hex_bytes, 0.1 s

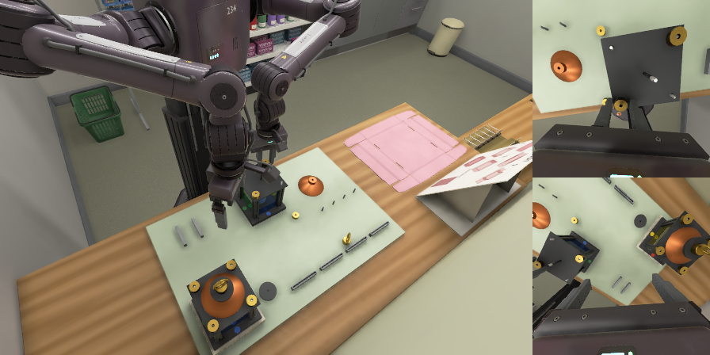R -49 535 352, 0 100 0, -27 0 -96, 110. L 35 656 592, 0 100 0, -95 0 -32, 30. Base. Camera 818, 4 78 62, 100 -6 0

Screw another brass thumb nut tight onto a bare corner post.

800800800800800800000800800800800800800E2A800800800
